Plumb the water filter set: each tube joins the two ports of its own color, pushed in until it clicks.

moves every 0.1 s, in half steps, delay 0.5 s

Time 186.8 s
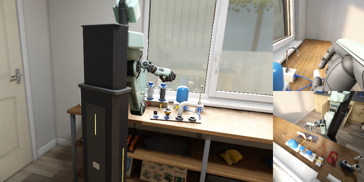C514 R571566613549578538584468457012t522534629i523578630m508553590r486548579e506612568

hold
hold
hold
hold
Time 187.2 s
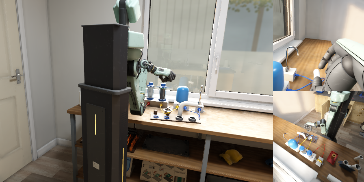C514 R571566613549579538585469457012t522534629i523578630m508553590r486548579e506612569

hold
hold
hold
hold
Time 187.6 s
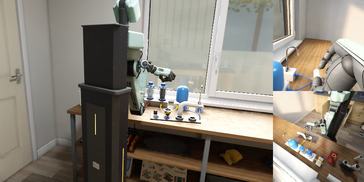C514 R571566613549579538585469457012t522534629i523578630m508553590r486548579e506612569

hold
hold
hold
hold
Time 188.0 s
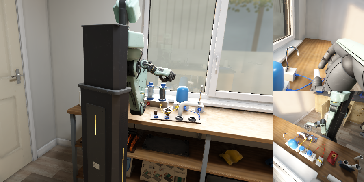C514 R571566613549579538585469457012t522534629i523578630m508553590r486548579e506612569

hold
hold
hold
hold
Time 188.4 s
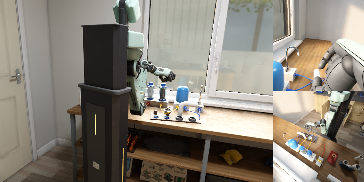C514 R571566613549579538585469457012t522534629i523578630m508553590r486548579e506612569

done
